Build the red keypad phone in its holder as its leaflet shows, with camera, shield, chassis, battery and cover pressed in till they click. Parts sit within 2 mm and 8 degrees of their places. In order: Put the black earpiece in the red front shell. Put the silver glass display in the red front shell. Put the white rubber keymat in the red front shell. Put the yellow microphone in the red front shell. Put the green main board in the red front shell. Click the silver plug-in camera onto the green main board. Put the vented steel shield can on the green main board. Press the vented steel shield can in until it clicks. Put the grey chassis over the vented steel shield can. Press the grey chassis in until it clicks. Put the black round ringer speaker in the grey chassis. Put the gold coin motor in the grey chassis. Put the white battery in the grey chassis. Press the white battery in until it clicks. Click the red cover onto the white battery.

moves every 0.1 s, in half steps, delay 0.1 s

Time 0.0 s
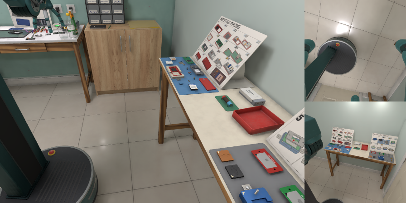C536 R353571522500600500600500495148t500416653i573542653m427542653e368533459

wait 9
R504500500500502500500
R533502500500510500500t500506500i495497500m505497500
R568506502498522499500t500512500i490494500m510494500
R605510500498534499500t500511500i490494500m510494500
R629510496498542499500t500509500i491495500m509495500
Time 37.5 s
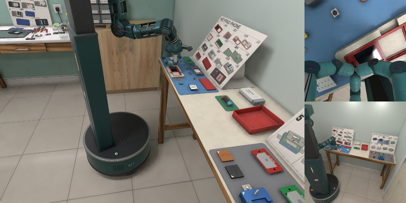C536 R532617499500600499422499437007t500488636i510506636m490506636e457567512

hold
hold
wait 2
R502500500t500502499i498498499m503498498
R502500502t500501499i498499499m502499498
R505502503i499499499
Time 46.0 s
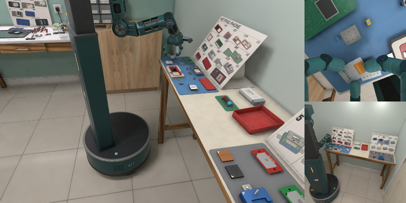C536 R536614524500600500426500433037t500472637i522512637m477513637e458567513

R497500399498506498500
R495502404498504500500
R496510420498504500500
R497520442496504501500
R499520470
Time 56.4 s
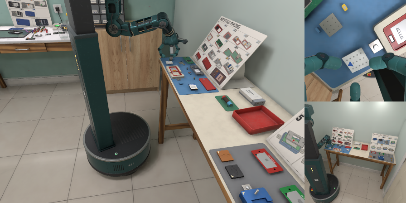C536 R528614519500600500418500443051t500466638i529517638m471517638e449567514

R502534500
R502536500
R500524500
R500512500
hold
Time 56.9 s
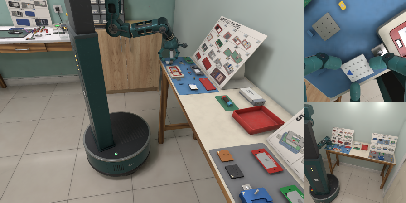C536 R529620519500600500418500443051t500466638i529517638m471517638e449567514

hold
R500500500
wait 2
Rt500506498i496497498m504497498
hold
Rt500504499
Rt500497501i499499499m499500500
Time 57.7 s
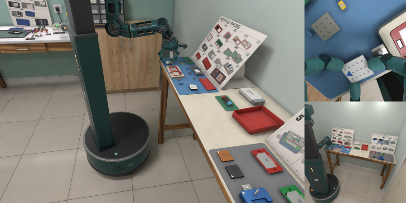C536 R529620519500600500418500443044t500470637i526515637m473515637e448567514

Rt500499500i497498498m502499499
Rt500501500i496498498m503498499
Rt500502499i495497498m504498497
Rt500504498i494497499m505497498
hold
hold
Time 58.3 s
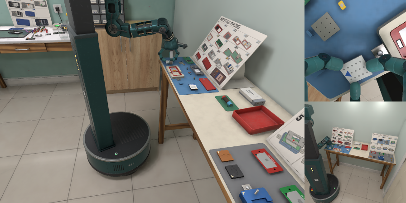C536 R529620519500600500418500443042t500469637i524514635m474515636e448567514

R500492500i495497498
R500482498
R503470481500498500500
R508466460
R512476435502496500500
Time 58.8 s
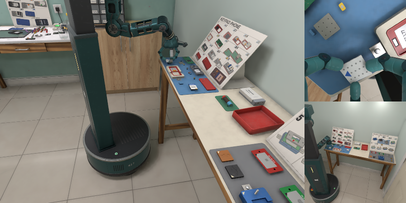C536 R529617518500600500418500443042t500470637i524514637m474515637e449567514

R513488417502494500500
R514498409500494502500
R516500408500494502500
R516502408500496500500
R515502411500496500500
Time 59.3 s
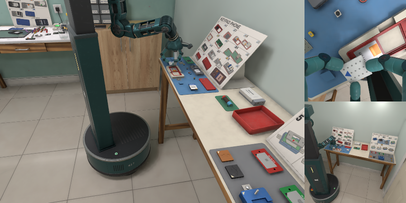C536 R532614498500600501421501439042t500470637i524514637m474515637e458567512

R511512427498496500500
R508520450498496500500
R504520475i494497497
R503514491
R500508500
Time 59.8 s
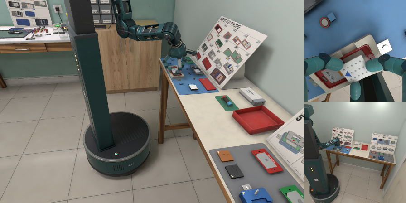C536 R535617482500600501423501436042t500470637i524514637m474515637e466566506

hold
hold
hold
hold
R502500498496498501500
R502500498494498499500
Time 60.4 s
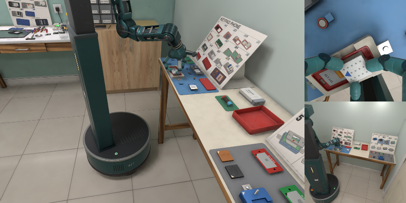C536 R535618482500600501423501436042t500470637i524514637m474515637e466566506

R504502497494500499500
R506504497
R504504497
R502502498
hold
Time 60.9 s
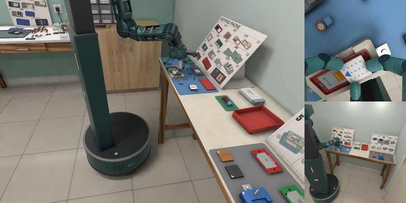C536 R536619481501600497423499436042t500470637i524514637m474515637e466566506

hold
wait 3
Rt500502499i497498498m502499499
Rt500500499i499500500m501500500
Rt500499500i501501500m499501500
Rt500498500i502501500m498501500
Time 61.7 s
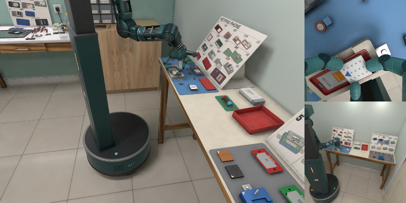C536 R536619481501600497423499436042t500469637i524514637m474515637e466566506

Rt500497501i503502500m497502501
Rt500496503i504503502m497502503
Rt500497503i505503503m497502503
Rm497502504
Rt500498502m497502503
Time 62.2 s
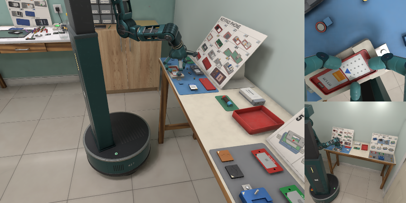C536 R536618480501600497423499436050t500466638i529517639m472516638e466566506

Rm496502503
R498502500t500498501
R498498500t500497501m496503503
hold
Rt500499500m496502502
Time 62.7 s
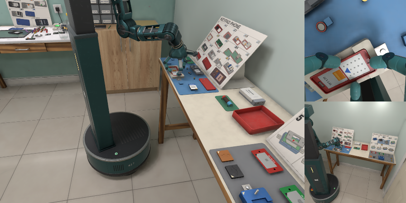C536 R536618480501600497423499436054t500464640i530517640m470517641e466566506

Rt500501500
Rm498501500
R500500500
R503490508t500507496i495497497m505497496
R511470521502498500500t500512496i490494497m510494496
R520462539502496500500t500511497i490494497m511494496
R532474560502496500500i492495499m509495498
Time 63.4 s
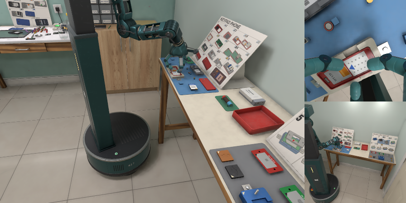C536 R536615482500600498423499436044t500470637i526515638m473516638e466566506

R538488575502496500500i490494499m509495499
R541496581502496500500t500502500i496497500m505497500
R541500581502496500500t500506500i496497500m504498500
R539502581502496502500t500504500i497499500m504498500
R535504571502496500500t500504500
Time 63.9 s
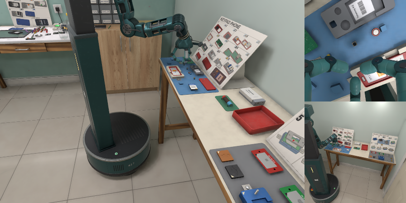C536 R547612502500600499426499433021t500480636i515509637m484509636e470565508

R527510557502496500500t500504500
R518512536t500502499i497498498m503498498
R509508517t500507495i490494493m510494493
Rt500501499i498499499m502499499
Rt500505497i494497496m506497496
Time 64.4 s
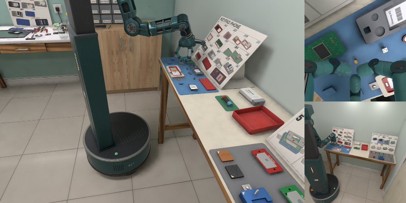C536 R552614513500600500427499431005t500486634i508505633m491505633e475564511

Rt500498503i505503504m495503504
Ri505503503
hold
R500508500500504500500m498501501
R502526498500510500500
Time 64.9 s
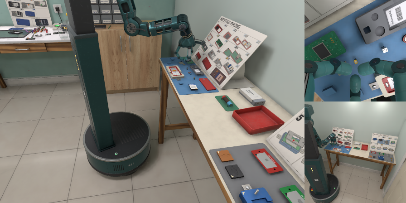C536 R552614513500600500427500431013t500485636i512507636m487507637e474564511

R500534498500512500500
R500530500
R500518500
R500508500
R500502500
